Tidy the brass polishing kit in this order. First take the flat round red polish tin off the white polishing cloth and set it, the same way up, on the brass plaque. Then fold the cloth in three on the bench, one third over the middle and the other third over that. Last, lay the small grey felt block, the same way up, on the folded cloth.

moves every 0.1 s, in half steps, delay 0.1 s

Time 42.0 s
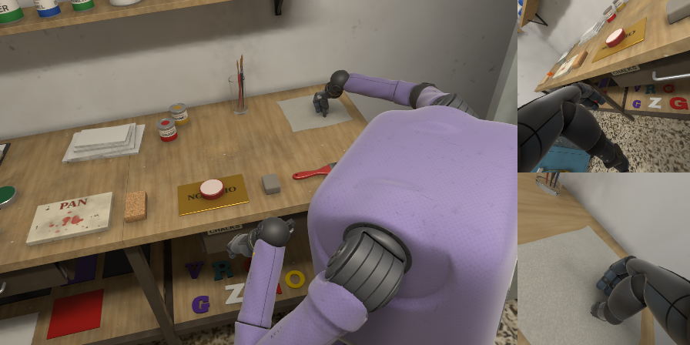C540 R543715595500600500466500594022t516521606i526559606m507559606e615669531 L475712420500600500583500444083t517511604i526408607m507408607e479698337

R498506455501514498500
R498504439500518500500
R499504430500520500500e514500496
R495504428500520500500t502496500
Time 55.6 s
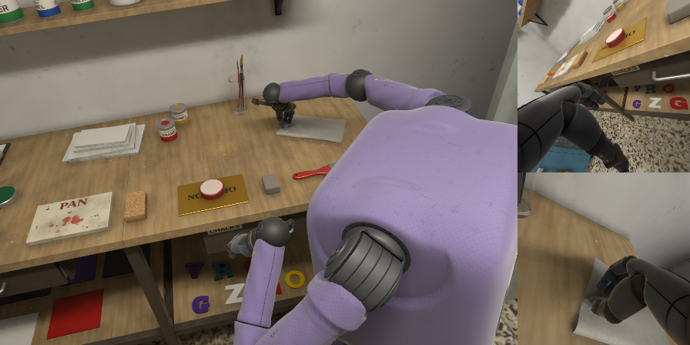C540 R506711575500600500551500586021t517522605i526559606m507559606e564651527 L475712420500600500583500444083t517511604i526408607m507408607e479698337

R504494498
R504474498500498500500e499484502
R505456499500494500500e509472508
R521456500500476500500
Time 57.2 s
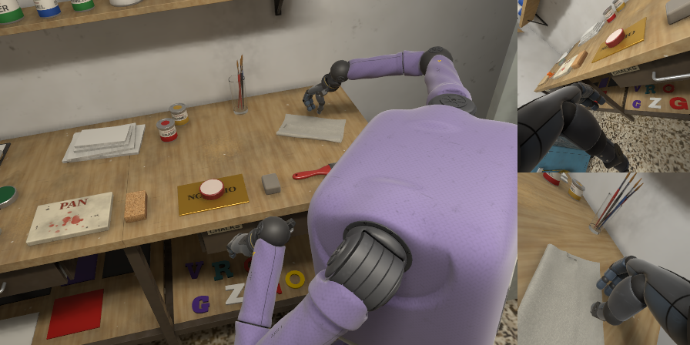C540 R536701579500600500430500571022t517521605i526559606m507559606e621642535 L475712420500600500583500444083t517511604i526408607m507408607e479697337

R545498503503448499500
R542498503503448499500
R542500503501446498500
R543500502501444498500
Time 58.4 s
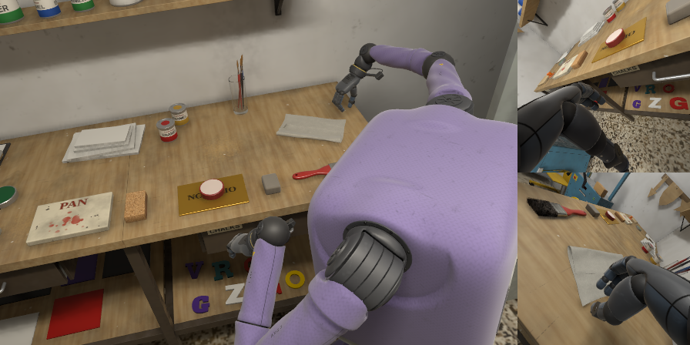C540 R564703582500600500409500458022t517521605i526559606m507559606e622646535 L475712420500600500583500444083t517511604i526408607m507408607e479697337

hold
hold
hold
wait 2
R499496495
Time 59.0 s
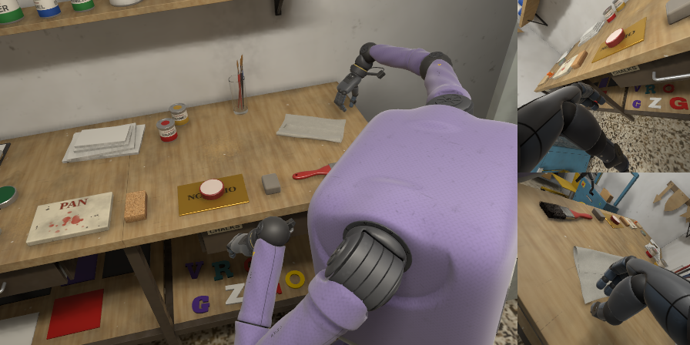C540 R565703582500600500411500454022t517521605i526559606m507559606e621646535 L475712420500600500583500444083t517511604i526408607m507408607e479697337

Re496492502
hold
hold
hold
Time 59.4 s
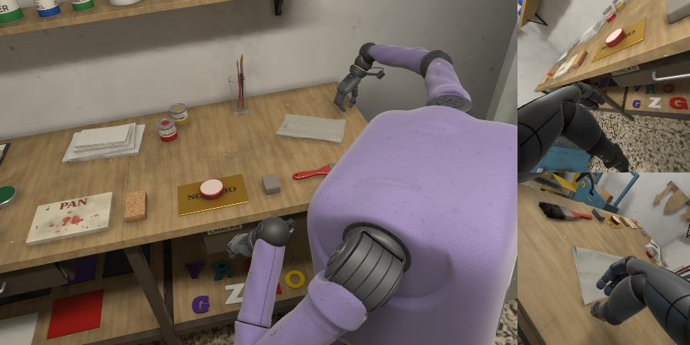C540 R564703582500600500411500454022t517521605i526559606m507559606e621645535 L475712420500600500583500444083t517511604i526408607m507408607e479698338

R495512493t500503500i500499500m500499500
R487526490t501508498i500495498m500497499
R484534488500502500500t500504499i500497499m500499499
R484534488t501509498i500493498m500497499
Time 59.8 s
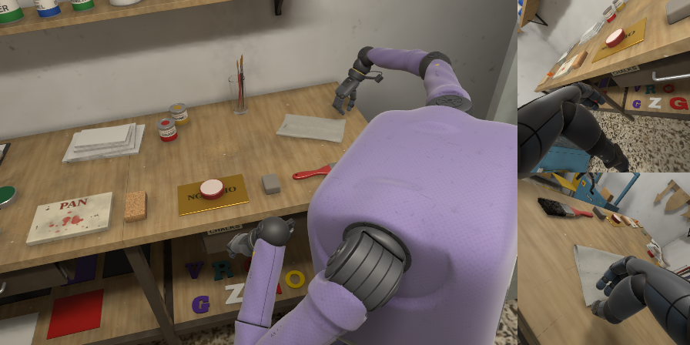C540 R563707581500600500411500454016t517526605i526557606m507557606e620646535 L475712420500600500583500444083t517511604i526408607m507408607e479698338

R488530489502502501500t500500501i500499500m500501500
R495524493t500505499i500495499m500499500
R500520496t499494501i500502501m500502501
R499518497
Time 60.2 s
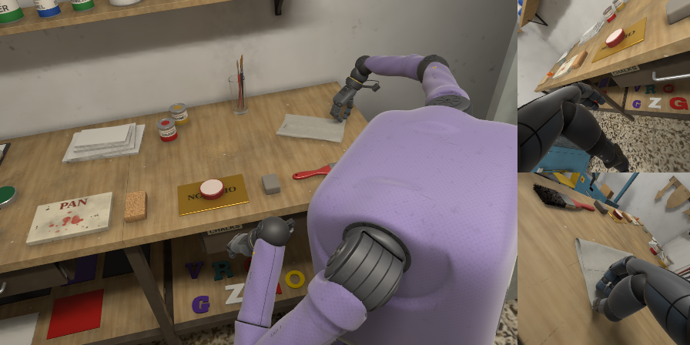C540 R561714580500600500411500455010t517529604i526555605m507555605e618649535 L475712420500600500583500444083t517511604i526408607m507408607e479698338

R501510498
Rt499495501i500502501m500502501
hold
Rt499494501
R502504497t499500501i500497501m500497501
R500506496t500501501
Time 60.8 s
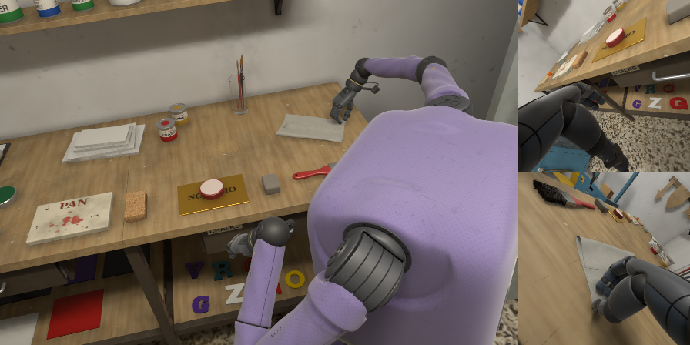C540 R560715580499600500411499455014t517526605i526556606m507556606e618649535 L475712420500600500583500444083t517511604i526408607m507408607e479698338

R498506496t500502501i500496501m500496501
R496508495t500504500i500496500m500496500
R496508495t500506500i500495500m500495500
R495508493i500495500m500495500
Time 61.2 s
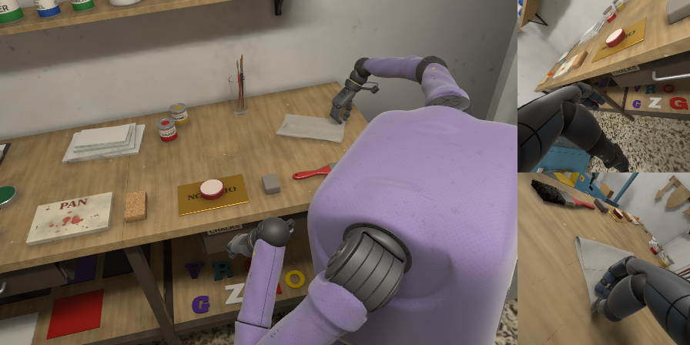C540 R560715580500600500410500456010t517525606i526551606m507551606e618649536 L475712420500600500583500444083t517511604i526408607m507408607e479698338

R495508493t499508499i500495500m500495500
R497508494t500509499i500495500m500495500
R497508494t500509499i500495500m500495500
Rt500509499i500495500m500495500
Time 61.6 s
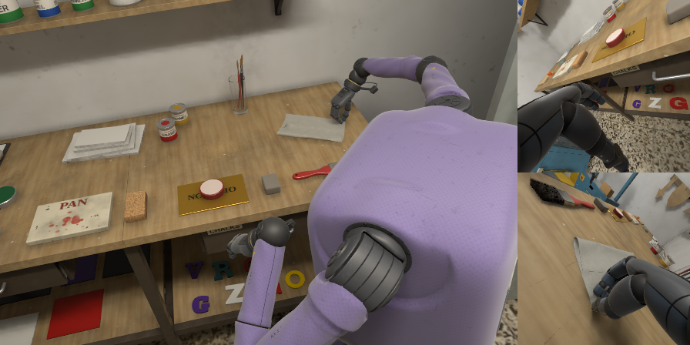C540 R559715579500600501410500456002t517528607i526545607m507545607e618649536 L475712420500600500583500444083t517511604i526408607m507408607e479698338

Rt500509499i500496500m500496500
Rt500510499
R499506495t501512496i500495497m500497498
R495494493t501520493i500490495m500494497
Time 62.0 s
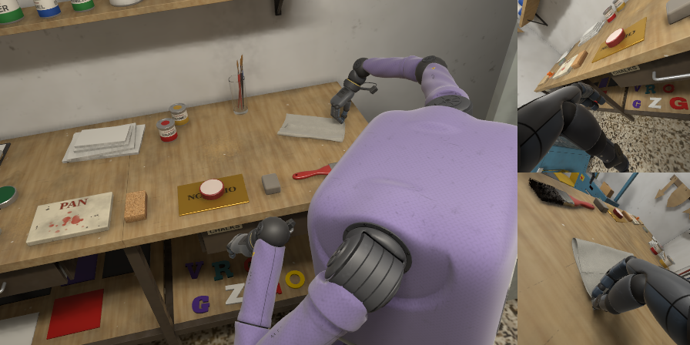C540 R559715579500600501410500455000t517530607i526542607m507542607e618649536 L475712420500600500583500444083t517511604i526408607m507408607e479698338

R490478490t502525490i500486492m500491496
R489466491
R492464491m500493496
R495476493
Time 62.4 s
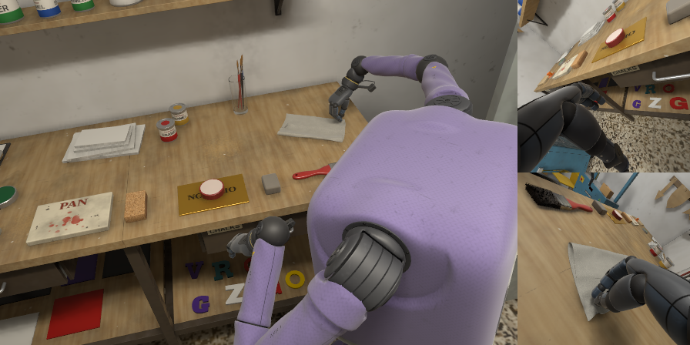C540 R556711578500600500411500455000t517535606i526540606m507540606e618648536 L475712420500600500583500444083t517511604i526408607m507408607e479698338

hold
hold
Rt500501499i500504500m500504500
hold
hold
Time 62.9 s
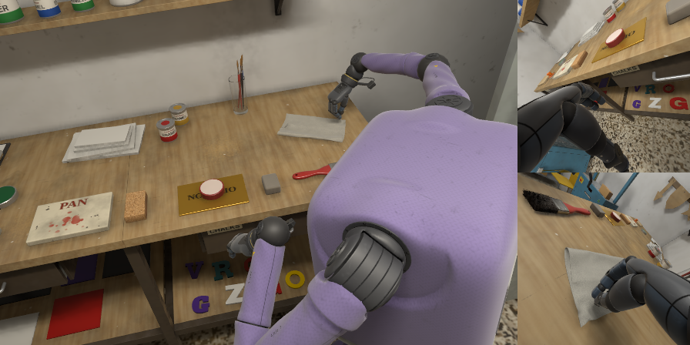C540 R556709577500600500411500455000t517535606i526542607m507542607e619647535 L475712420500600500583500444083t517511604i526408607m507408607e479698338

Rt501507498i500498498m500499499
Rt500505499i500498499m500499500
Rm500499500
hold
Rt500503499i500499499
R501496498m500499500
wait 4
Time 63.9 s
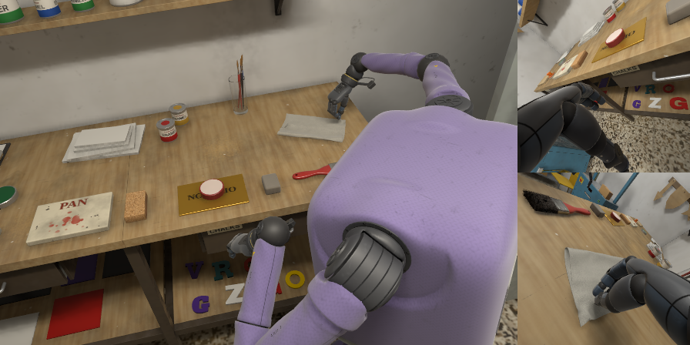C540 R556709578500600500411500455000t517536606i526544606m507544606e619647535 L475712420500600500583500444083t517511604i526408607m507408607e479698338

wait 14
Rt501503499m500500499
hold
Ri500498499
Rt500504498m500499500
R504500500t500503499
R518506508t500497499i500504500m500505500
R524512514t500490500i500511500m500510500
R519518511t500487500i500513500m500512500
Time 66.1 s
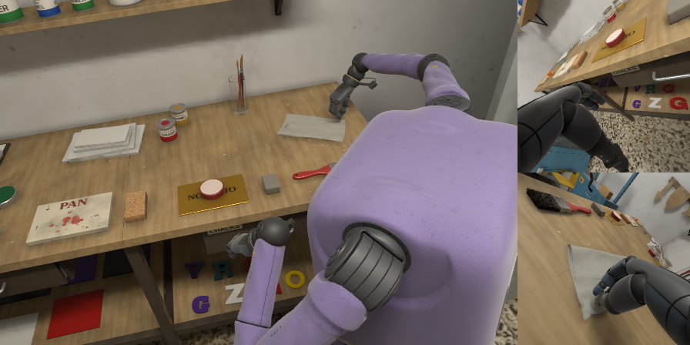C540 R558710579500600500411500455000t517535605i526546606m507546606e619647535 L475712420500600500583500444083t517511604i526408607m507408607e479698338

R511522504m500510500
R505522499m500505500
R502516497
R500508496
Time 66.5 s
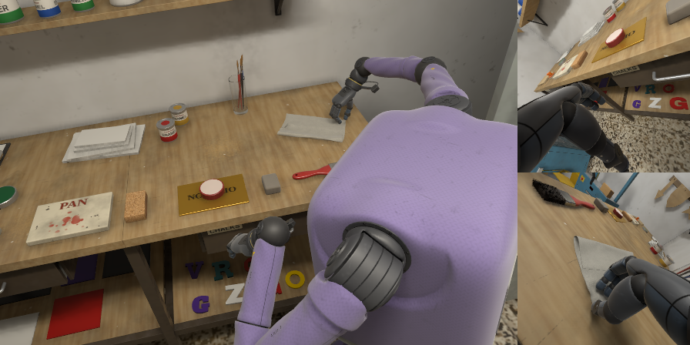C540 R560715581499600500411499455018t517523605i526557606m507557606e617650536 L475712420500600500583500444083t517511604i526408607m507408607e479698338

hold
Ri500501501m500501501
hold
Rt500505501i500496501m500496501
R498508496
R494508494i500495500m500495500
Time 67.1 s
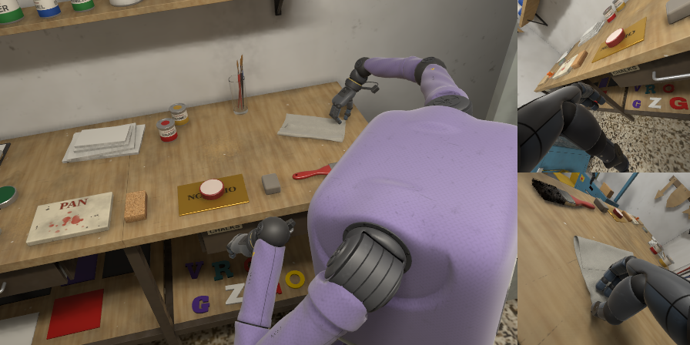C540 R560715580499600500411500455017t517523606i526555607m507555607e617650536 L475712420500600500583500444083t517511604i526408607m507408607e479698338

R492510493t500508499i500494500m500494500
R492510493t500511499i500494500m500494500
R493510492i500495500m500495500
R493510492t500512499i500494500m500494500
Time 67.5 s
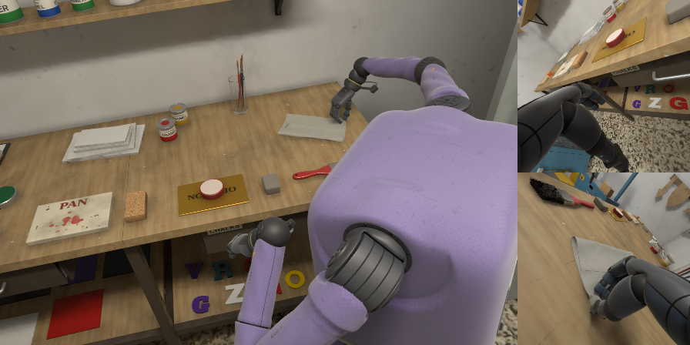C540 R559715580500600501410500456011t517522607i526549607m507549607e617650536 L475712420500600500583500444083t517511604i526408607m507408607e479698338

Rt500513499i500494500m500494500
R497510494t500513499i500494500m500494500
Rt500513498
Rt501514496i500495497m500497498
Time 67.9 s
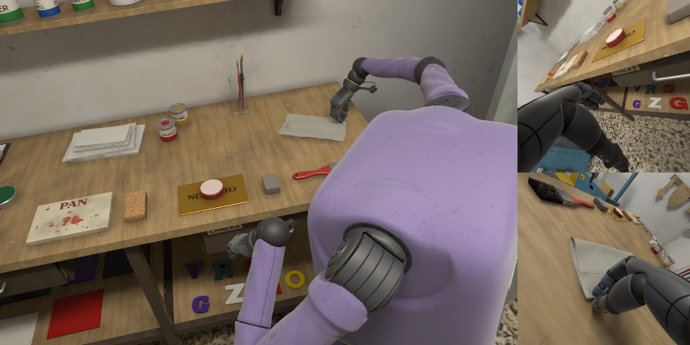C540 R558715580500600501411500455000t516529608i526543607m507543607e617650536 L475712420500600500583500444083t517511604i526408607m507408607e479698338

Rt502523493i500490495m500494497
Rt503530490i500486492m500491496
Rt503530489m500491496
R499510495i500486492
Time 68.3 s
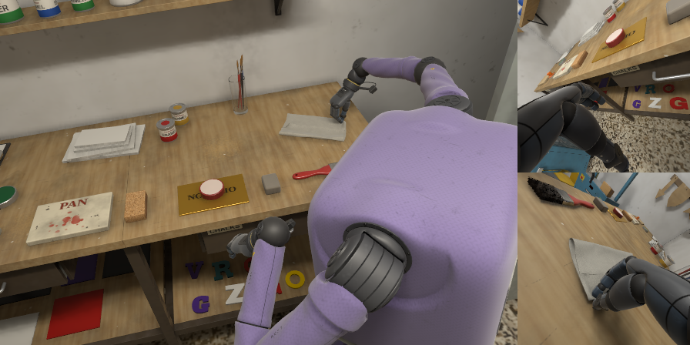C540 R558715580500600501410500455000t516531608i526541607m507542607e617650536 L475712420500600500583500444083t517511604i526408607m507408607e479698338

hold
R497498494
R492484491
R489470491e499484502
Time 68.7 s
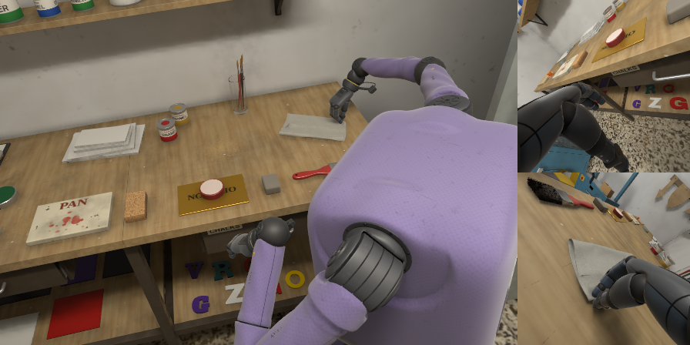C540 R557714579500600500411500455000t516531608i526542607m507542607e617650536 L475712420500600500583500444083t517511604i526408607m507408607e479698338

R490462490
R493472492500500500500
R499488495
hold
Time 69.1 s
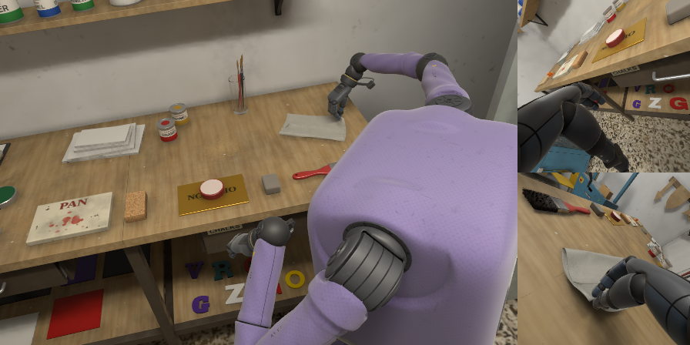C540 R556709578500600500411500455000t516531608i526542607m507542607e618647536 L475712420500600500583500444083t517511604i526408607m507408607e479697337

hold
R486484488
R470474476500496500500
R458478464500488500500
R450488458500480500500
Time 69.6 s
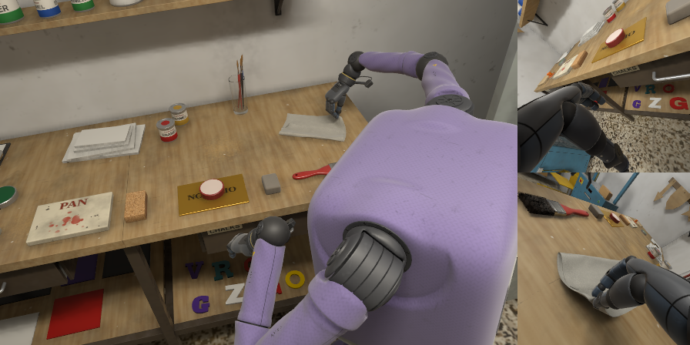C540 R552707576500600500411500454000t516531608i526542607m507542607e618646536 L475712420500600500583500444083t517511604i526408607m507408607e479697337

R451494453500476500500
R458496453500474500500
R473496450500472500500
R487494451500470500500
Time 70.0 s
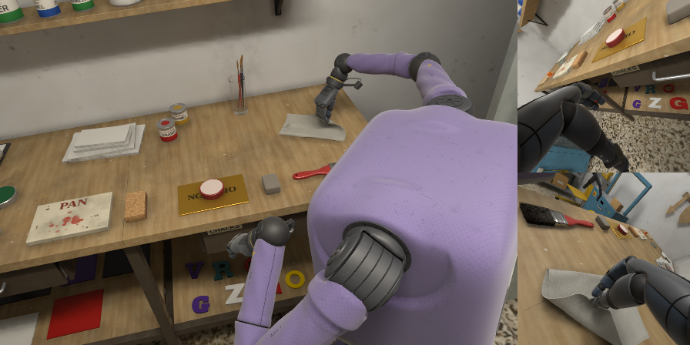C540 R542705567500600500420500440000t516532608i526542607m507542607e612646537 L475712420500600500583500444083t517511604i526408607m507408607e479697337

R500492452500468500500e498492499
R510490450500468500500
R530488452500472500500
R546490460500476500500
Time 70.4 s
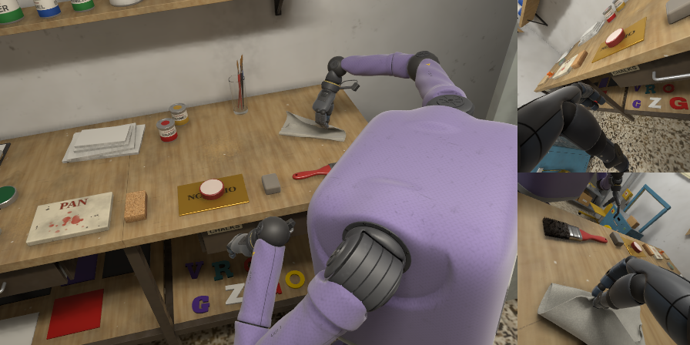C540 R541704556500600500437500423000t516532608i526542607m507542607e612645537 L475712420500600500583500444083t517511604i526408607m507408607e479698337

R555506476500486500500
R552524490
R533532496
R513528494
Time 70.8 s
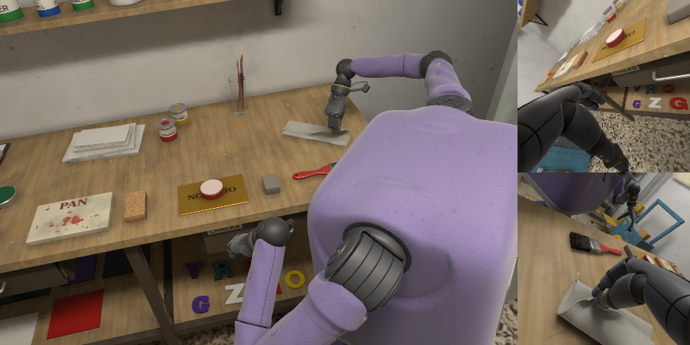C540 R552706551500600500446500416000t516532608i526542607m507542607e621645535 L475712420500600500583500444083t517511604i526408607m507408607e479698337

R502516492
hold
hold
hold
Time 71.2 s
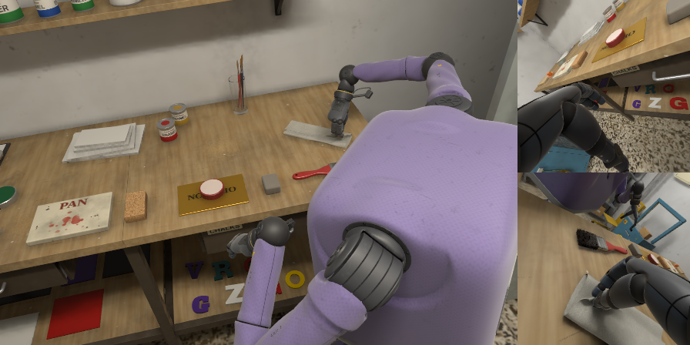C540 R553711550500600500446500416000t516532608i526542607m507542607e622646535 L475712420500600500583500444083t517511604i526408607m507408607e479698338

R503496495500496500500
R508498491500492500500
R509500489500492500500
R510500487500492500500
R508498486502492501500
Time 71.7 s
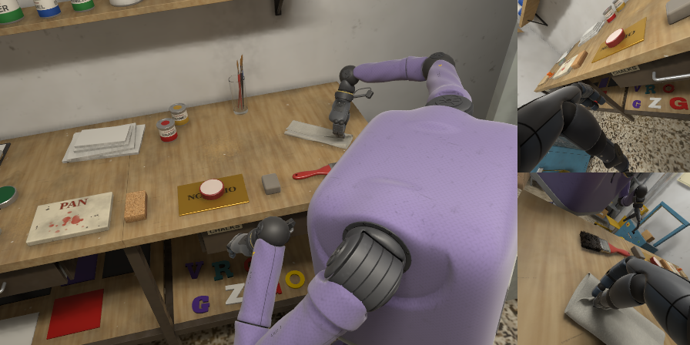C540 R555711549500600500450500414000t516532608i526542607m507542607e623646535 L475712420500600500583500444083t517511604i526408607m507408607e479698338

R507498488502494501500
R506498494500496500500
hold
hold
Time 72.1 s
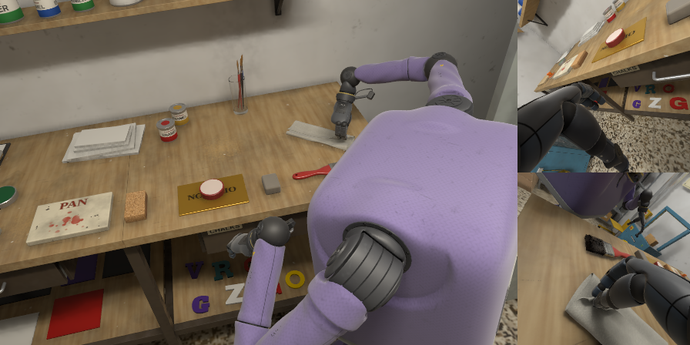C540 R556711547500600500453500412000t516532608i526542607m507542607e624646534 L475712420500600500583500444083t517511604i526408607m507408607e479698338

hold
Rt502523491i500489493m500494496
Rt501507497i500504498m500507499
Rt500488499i500518500m500523501
Rt500481499i500521500m500522501
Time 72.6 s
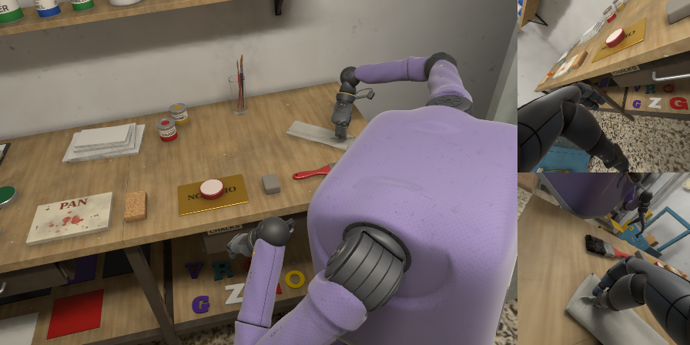C540 R556711547500600500453500412000t517533607i526546607m507546607e624646534 L475712420500600500583500444083t517511604i526408607m507408607e479698338

Rt500478499i500520499m500516499
Rt500487499i500510499m500510499
Rt500495499m500504499
hold
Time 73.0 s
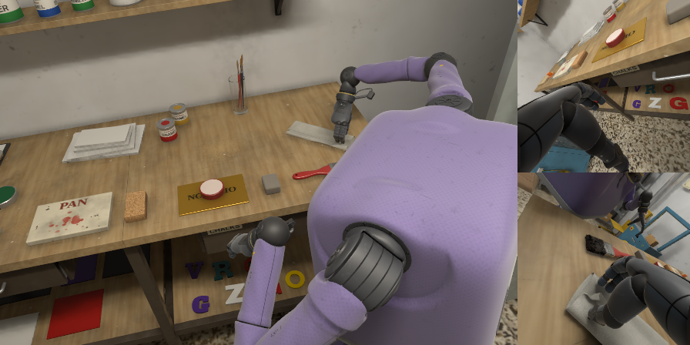C540 R556711547500600500453500412038t517513606i526567607m507567607e624646534 L475712420500600500583500444083t517511604i526408607m507408607e479698338

hold
hold
R498488499
R493470500
R488452505
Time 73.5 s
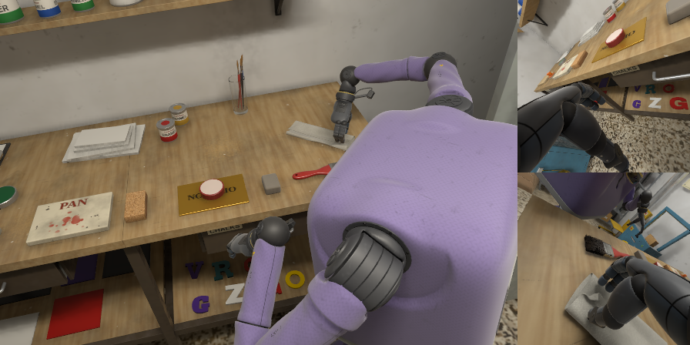C540 R555709548500600500453500412039t517513605i526568607m507568607e623646534 L475712420500600500583500444083t517511604i526408607m507408607e479698338

R484442507
R485444505e483484506
R489454503
R494468503
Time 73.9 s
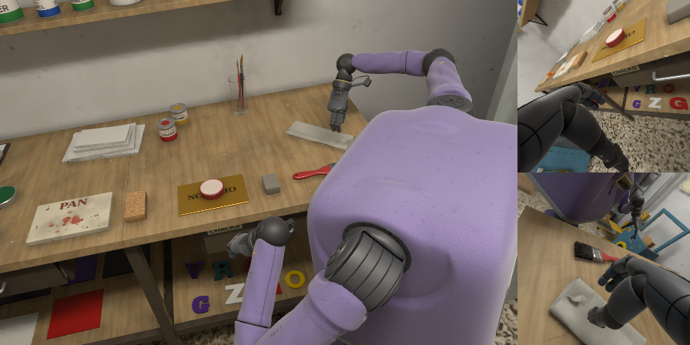C540 R552699549500600500453500411039t517513605i526568607m507568607e622644535 L475712420500600500583500444083t517511604i526408607m507408607e479698338

hold
R499496497
hold
hold
R502504497495498501500
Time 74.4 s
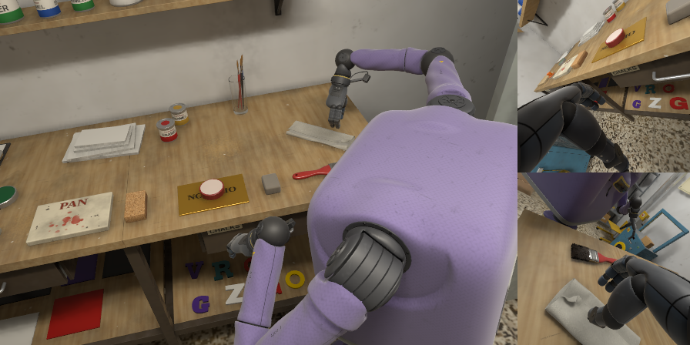C540 R552696550500600500453500412039t517513605i526568607m507568607e621643535 L475712420500600500583500444083t517511604i526408607m507408607e479698338

R504514498491494504500
R504520498487492506500
R504520498486492508500
R504520498484492507500
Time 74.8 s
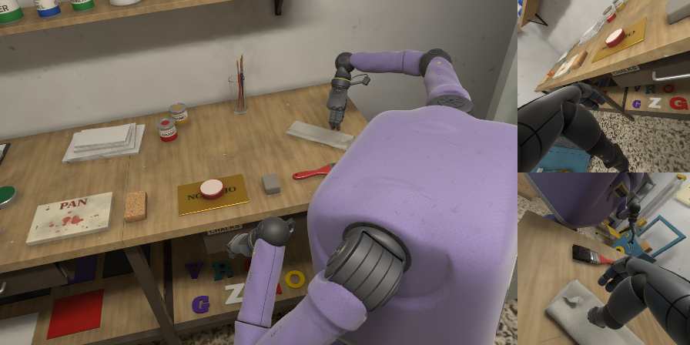C540 R552699550497600493457493410039t517513605i526568607m507568607e619644536 L475712420500600500583500444083t517511604i526408607m507408607e479698338

R504522498485492505500
R504522498487492506500
R503522495487492506500
R504524493491494504500
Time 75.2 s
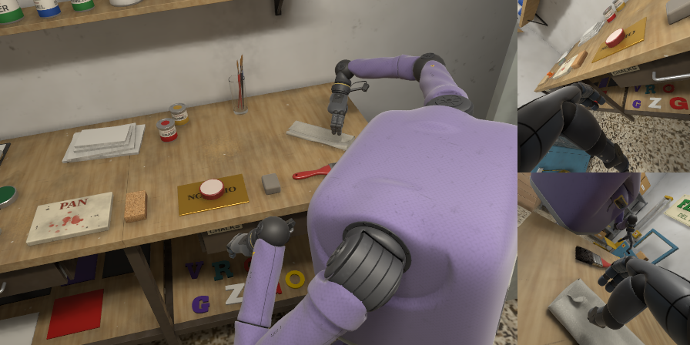C540 R552705549492598481464479409039t517513605i526568607m507568607e615648536 L475712420500600500583500444083t517511604i526408607m507408607e479698338

R502524492
R502522492
R502520492500500500500
R501510494
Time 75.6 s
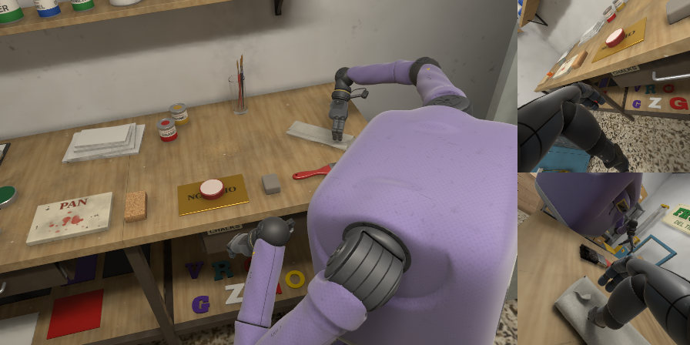C540 R553710548492597477466476409039t517513605i526568607m507568607e614650536 L475712420500600500583500444083t517511604i526408607m507408607e479698338

hold
hold
R503496490
R505496480
